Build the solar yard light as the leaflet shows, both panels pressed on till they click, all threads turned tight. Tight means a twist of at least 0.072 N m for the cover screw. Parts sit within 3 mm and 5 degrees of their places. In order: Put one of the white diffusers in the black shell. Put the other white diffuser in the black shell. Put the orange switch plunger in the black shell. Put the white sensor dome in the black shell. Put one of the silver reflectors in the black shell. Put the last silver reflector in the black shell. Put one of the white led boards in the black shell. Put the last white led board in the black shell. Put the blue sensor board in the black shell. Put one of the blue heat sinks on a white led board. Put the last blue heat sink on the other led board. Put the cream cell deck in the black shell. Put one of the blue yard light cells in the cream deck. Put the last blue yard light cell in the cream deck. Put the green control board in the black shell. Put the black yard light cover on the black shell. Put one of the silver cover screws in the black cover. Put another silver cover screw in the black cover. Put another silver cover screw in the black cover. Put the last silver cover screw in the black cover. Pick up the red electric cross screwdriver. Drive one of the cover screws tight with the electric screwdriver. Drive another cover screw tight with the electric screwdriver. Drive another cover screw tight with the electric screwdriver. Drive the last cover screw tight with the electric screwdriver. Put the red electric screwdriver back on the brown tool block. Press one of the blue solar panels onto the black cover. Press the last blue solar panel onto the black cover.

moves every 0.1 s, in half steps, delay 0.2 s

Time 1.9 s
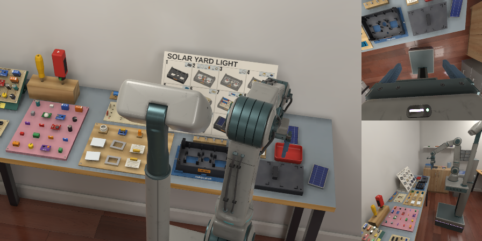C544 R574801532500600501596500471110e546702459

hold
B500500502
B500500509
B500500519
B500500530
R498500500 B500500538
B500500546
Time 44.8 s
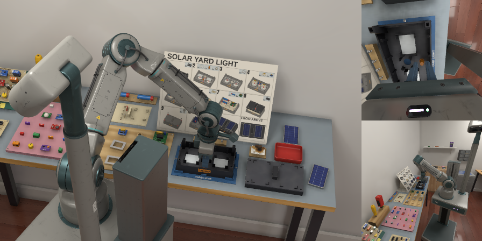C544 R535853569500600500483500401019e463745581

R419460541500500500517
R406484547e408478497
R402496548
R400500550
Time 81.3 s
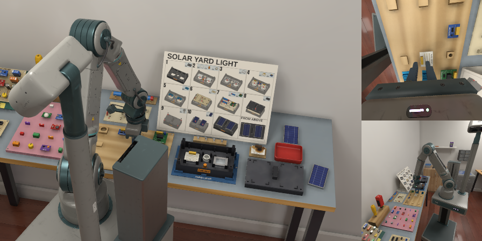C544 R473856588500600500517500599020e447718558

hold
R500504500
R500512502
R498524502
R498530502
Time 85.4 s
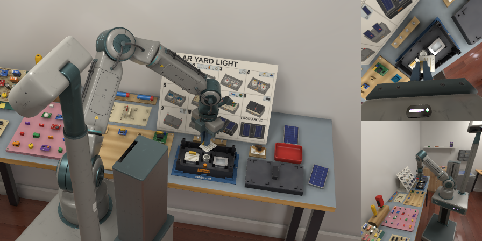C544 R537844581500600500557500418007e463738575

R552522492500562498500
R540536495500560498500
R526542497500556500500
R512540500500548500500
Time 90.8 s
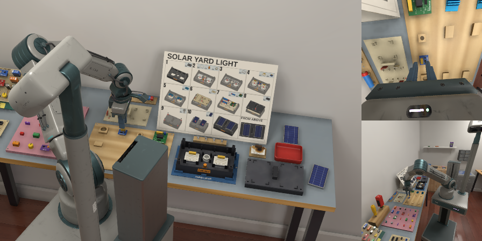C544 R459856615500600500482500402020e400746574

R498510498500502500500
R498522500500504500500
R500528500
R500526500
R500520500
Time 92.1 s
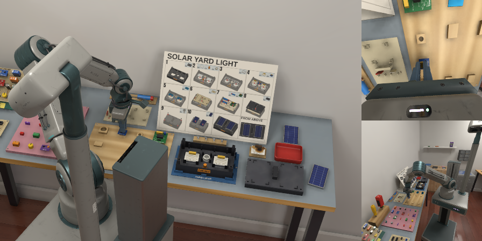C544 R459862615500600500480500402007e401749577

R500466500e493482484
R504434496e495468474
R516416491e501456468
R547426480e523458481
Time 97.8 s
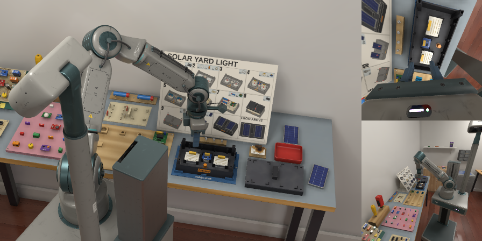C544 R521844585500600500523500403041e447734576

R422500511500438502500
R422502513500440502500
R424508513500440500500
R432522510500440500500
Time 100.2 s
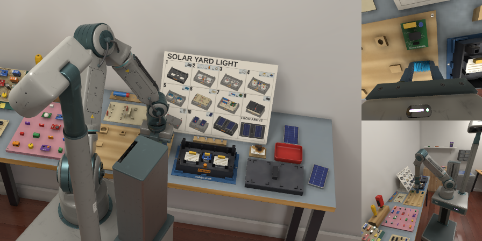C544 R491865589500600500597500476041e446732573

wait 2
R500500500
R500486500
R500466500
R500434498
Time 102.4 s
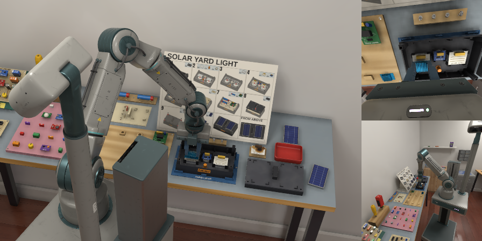C544 R523856579500600500599500484029e465732569

hold
hold
R500502502
R500506504500502500500
R500510504
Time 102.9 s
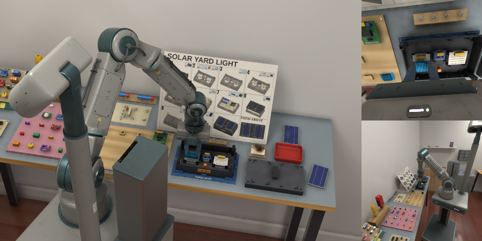C544 R523856579500600500599500483029e464732570

R500512502
R500512500
R500512500
R500512500
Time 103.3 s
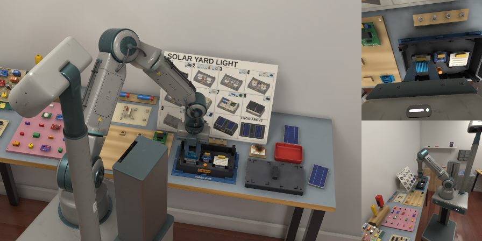C544 R523858580500600500598500482029e465734571

hold
hold
R500500500500500500510
R500500500500500500508
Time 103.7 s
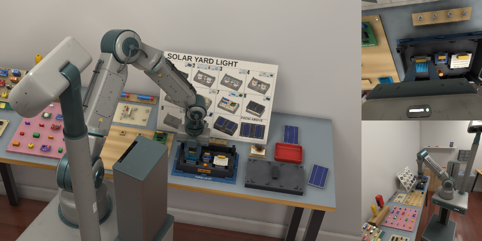C544 R524860580500600500598500482029e466735571

hold
R498488500
R498470500
R490444498
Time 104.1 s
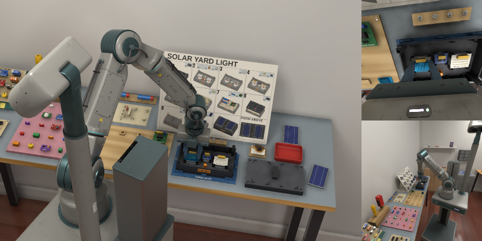C544 R524860580500600500598500482037e466734571

R480422495500500500504
R450430488e437448462
R417458479e431450460
R393484476500498500500e432454458
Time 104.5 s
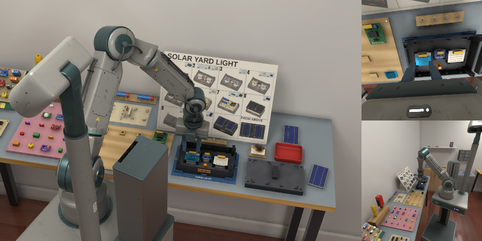C544 R521847580500600500598500482041e457725564

R389496474
R395514474498496500500
R407534477
R437550484
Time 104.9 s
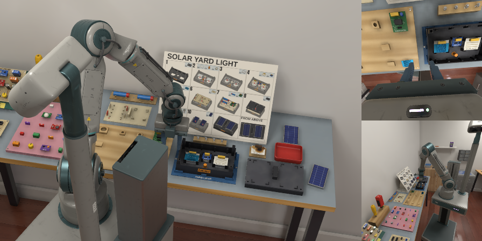C544 R499844574501600501599500483041e444717556

R470558493500498502500
R492552496
R498538500
R498518500
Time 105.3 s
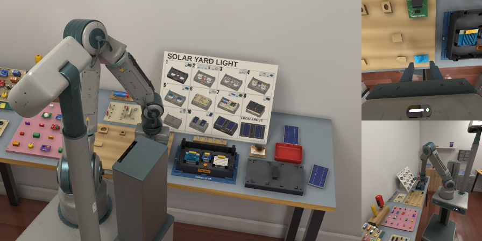C544 R488855572500600500599500485041e447720560

R500506500
hold
R500500500
hold
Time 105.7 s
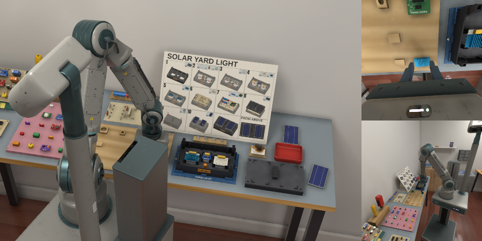C544 R488858572500600500599500485041e449721561

hold
R500512500
R500524500500498500500
R502530500
R502528498
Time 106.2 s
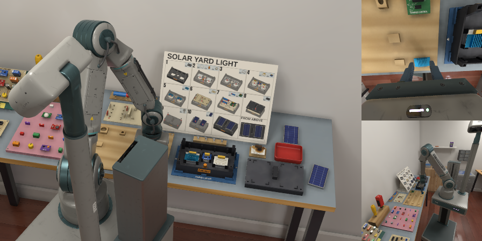C544 R488860572500600500599500485041e451722562

R500520498
R500512500
hold
R498502500
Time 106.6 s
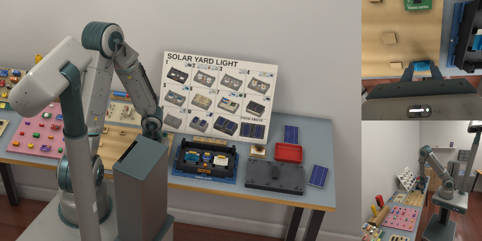C544 R488865571500600500599500486041e455725564

R498502500500500500482
hold
hold
hold
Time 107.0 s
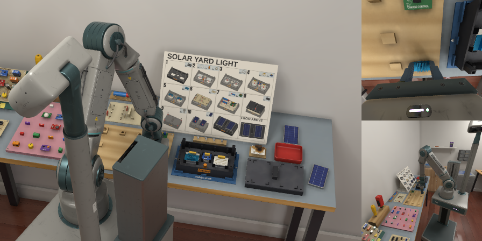C544 R488865571500600500599500486029e455725564

R500500500
R500486500
R500468500
R500440500
R504420500
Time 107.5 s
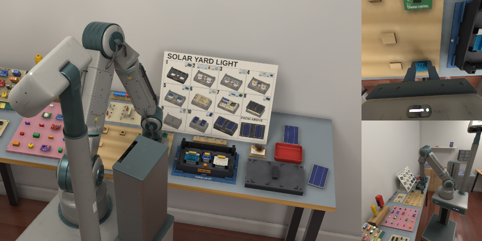C544 R488862571500600500599500486029e452723563

R526416501e452466458
R554428502e479482473
R582456505
R600482506500502500500
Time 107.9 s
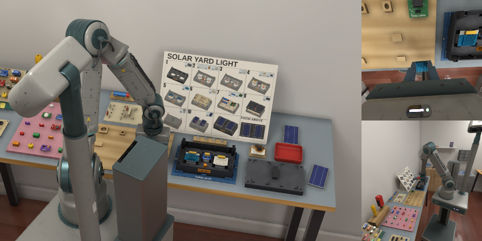C544 R493846572500600500599500486029e444716554

R608498506
R608500508500502498500
R606500506500502498500
R606500506
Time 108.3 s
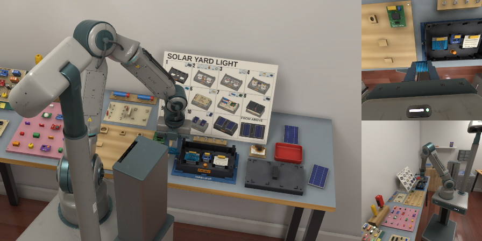C544 R512843573499600500599501485029e455721560

R608500506
R604502506500502500500e565546524
R594516507e563550524
R580532505e561552520
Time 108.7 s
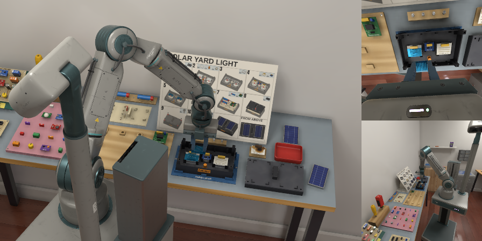C544 R534843574500600500599500484029e469730565

R552544502502502498500e549544516
R526548501
R508540502
R502528502
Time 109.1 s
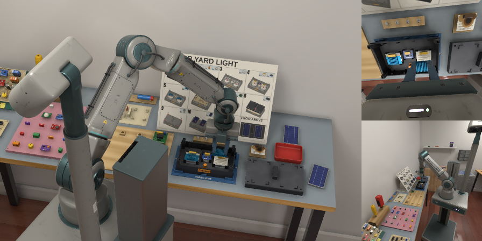C544 R549851575500600500599500483029e479739569

R500514500
hold
hold
hold
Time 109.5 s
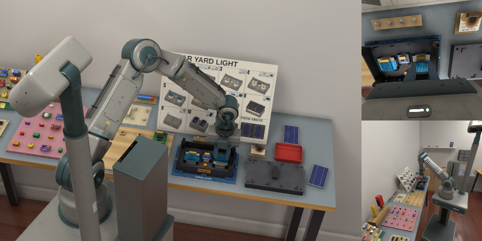C544 R549856575500600500599500483029e481742570

R498502498500502500500
R498506498
R498510500
R500510502
R500512502
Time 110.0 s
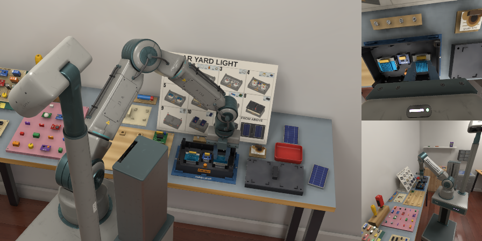C544 R549857575500600500598500482029e481742570

R500512500
R500512500
R500508500
hold
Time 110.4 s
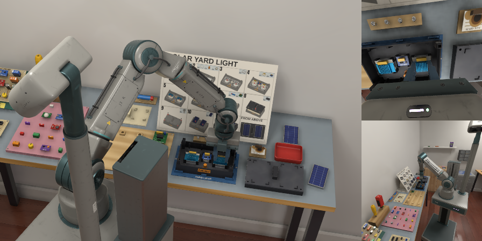C544 R549859575500600500598500482029e482743570

hold
R500500500500500500510
R500500500500500500508
hold
hold
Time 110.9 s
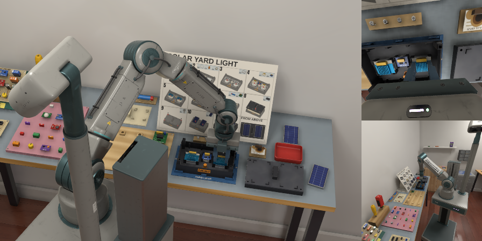C544 R549860575500600500598500482038e482744571

R500498500
R500486500
R498468500
R492442506
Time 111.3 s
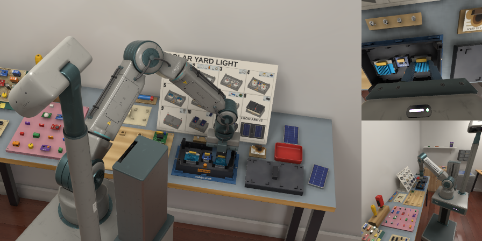C544 R549858576500600500598500482037e482743570

R481422515500500500482
R457432532
R430460553
R416484567498500502500e429486519
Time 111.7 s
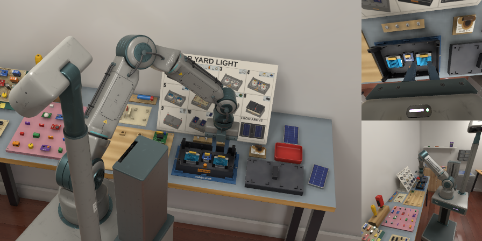C544 R545845579501600501598500482019e474735568

R412496569e429494521
R410500569e431494518
R410500569
R410500569
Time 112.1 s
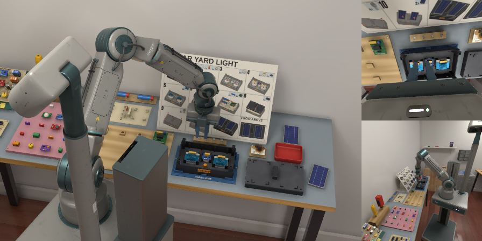C544 R527843593500600500598500482019e459732571

R410502569
R410500569
R410500569
R410500569500498500500e436510510
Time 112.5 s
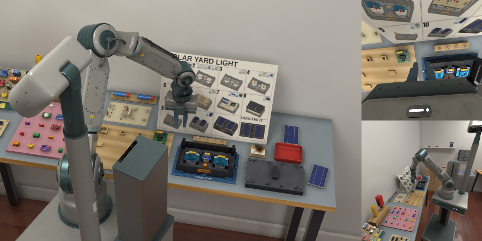C544 R508843607500600500598500482019e446732574

R410500569e436514512
R410500569
R410500569
R412500569
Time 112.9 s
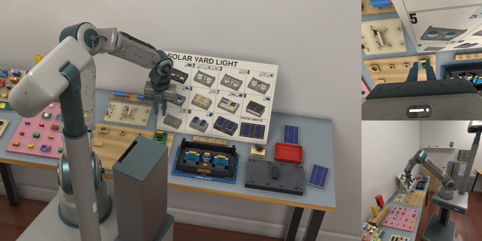C544 R487844624500600500598500483019e433734576

R412500569
R416512565
R426528559
R449546540e473542525
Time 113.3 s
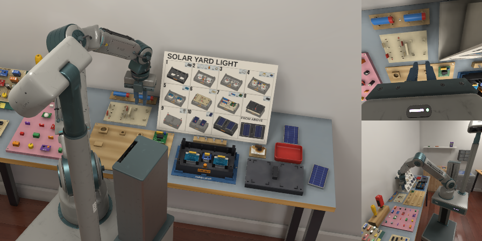C544 R469845638500600500598500483019e424739578

R475554521
R492548506
R498534502
R500518500
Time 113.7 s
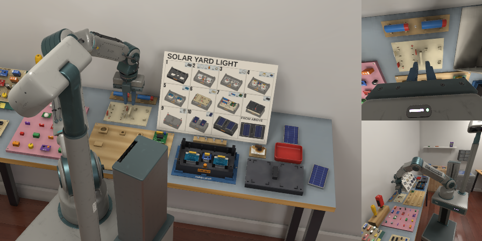C544 R463854642500600499598500483019e420746583

hold
hold
hold
R500514500
R498528502500500498500
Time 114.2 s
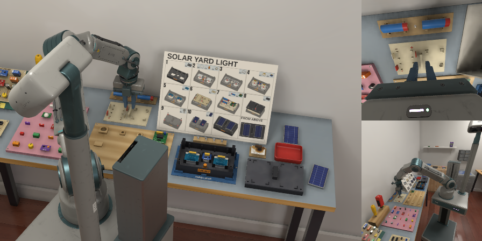C544 R463857642499600500598500483019e421747584

R498536502
R498534500
R500524498
R500514500
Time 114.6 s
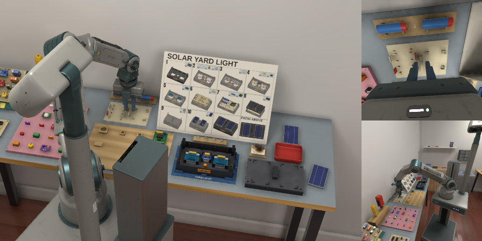C544 R463862642500600500598500483019e421751586

hold
R500502500
R500500500500500500481
hold
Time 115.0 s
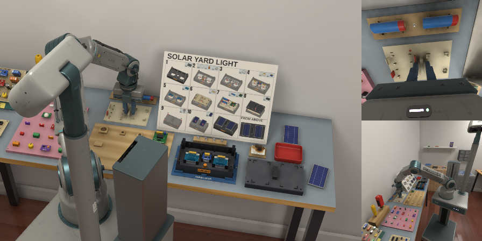C544 R463865642500600500598500483019e421752586

hold
hold
R500496498
R500482498
R500462500
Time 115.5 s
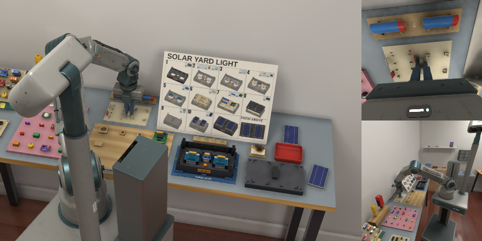C544 R463865642500600500598500483007e421752586

R500432500
R502410496
R505406472e492440456
R510418444e492436448
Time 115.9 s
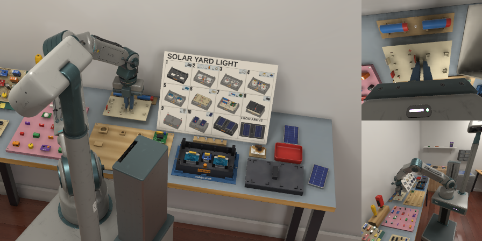C544 R463852642500600500599500483007e420745582

R515450415e496436446
R520480399e506442450
R536498395e518450457
R550500400e531460465
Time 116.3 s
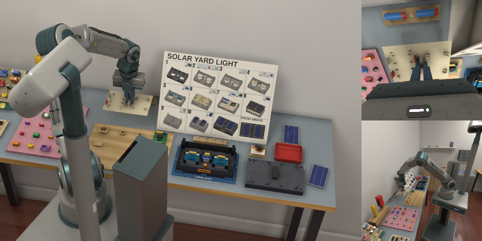C544 R467841623500600500599500483007e420731571

R569500413e543470478
R583500427e552482490
R596498439e558492498
R600500444e562498504
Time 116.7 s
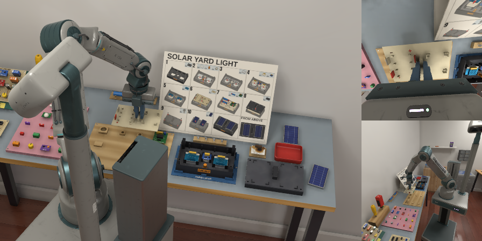C544 R482841606500600500599500483007e428725565

R600500448500500500500e564502506
R600500448e566504506
R602498448e566508506
R602498448500500500500e568510504
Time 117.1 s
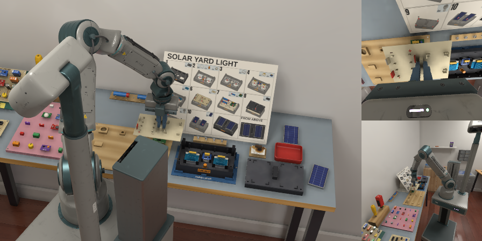C544 R504841595500600500599500483007e442725566

R602500448e570514504
R600500448
R598500450
R590504455
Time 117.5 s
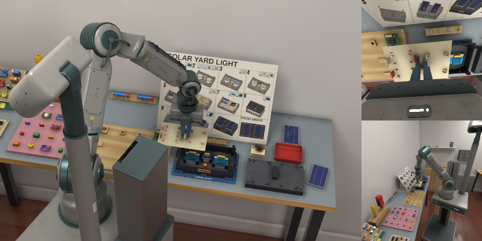C544 R525841584500600500599500483007e456727567

R569520466
R545536476
R522536489
R508526496
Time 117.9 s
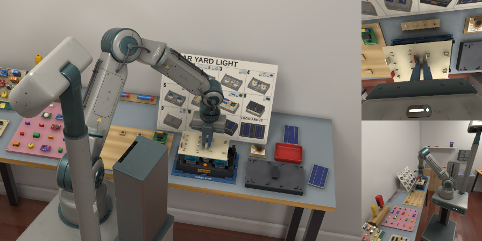C544 R537845578500600500599500483007e469732567

R500514500
hold
hold
hold
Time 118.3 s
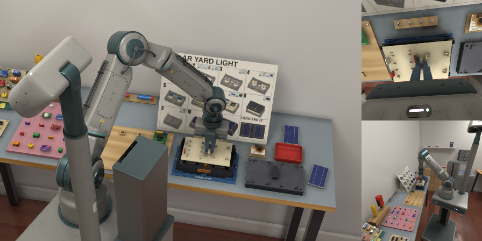C544 R538849578500600500599500483007e471734568

R500500500
R500504500
R500508502
R500510502
R500510500
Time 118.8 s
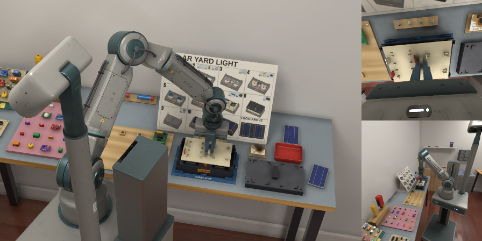C544 R538850578500600500599500483007e471734569

R500512500
R500512500
R500512500
R500510498
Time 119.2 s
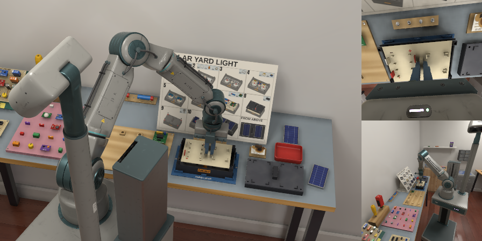C544 R538852578500600500599500483007e472736569

R500510498
R500512500
R500512500e502510508
R500508500
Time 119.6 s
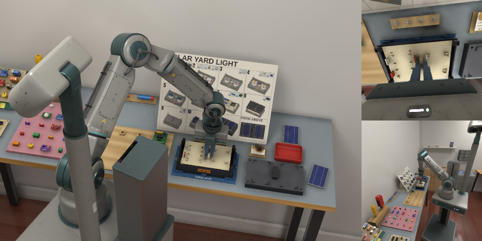C544 R538855578500600500598500483007e473737570

hold
R500502500
hold
hold
R500500500
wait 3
R500500500500500500510
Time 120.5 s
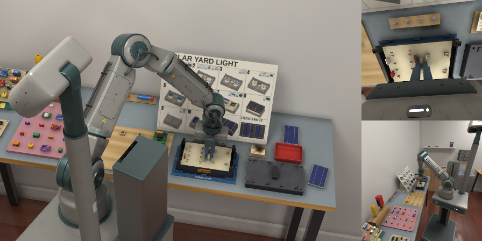C544 R538856578500600500599500483007e473738571

R500500500500500500508
hold
hold
R500494500
R498478500
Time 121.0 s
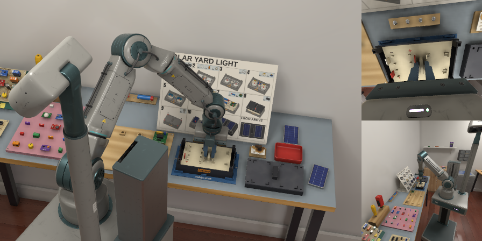C544 R538856578500600500599500483015e473738571

R492460506502498500500
R477442523502492500500
R455442542504484500511
R436464560504474498500
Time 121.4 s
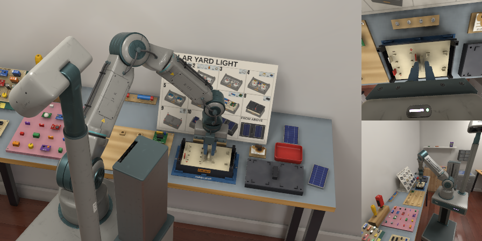C544 R537850579500600500599500484015e469733568

R426488571506464498500
R423500577506460498500
R421500577508460498500e456488502
R421500577508462498500
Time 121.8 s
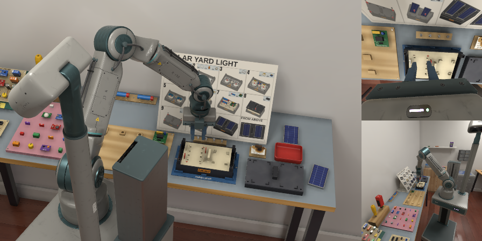C544 R524844592501600504600499505026e459727566

R421500577506462496500
R423500577506462496500
R421500577508462496500
R421500577508460494500
